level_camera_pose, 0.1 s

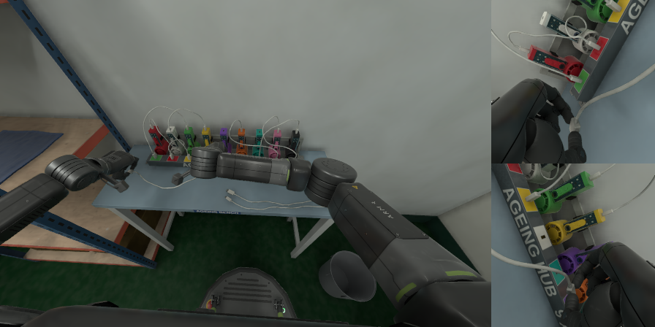R -93 476 409, 32 91 26, -40 -12 91, 1, tips 17 35 106, 18 58 107, 6 44 63, -10 42 56, -22 41 51. L -443 497 385, -32 92 22, -31 11 -94, 3, tips 17 -33 106, 18 -60 108, 7 -44 63, -10 -41 57, -21 -41 52. Base. Camera 580, 0 76 65, 100 0 0
R477619352532591526460488591001t500500500i500500500m500500500r500500500l500500500 L389624346468592522469511406003t500500500i500500500m500500500r500500500l500500500 B500500500

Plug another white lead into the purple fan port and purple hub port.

R476609355518596523469483594000t501508495i501493496r499502499l500501500 L398618347484597519474515404000t501491496i501508495m500498499r499500500
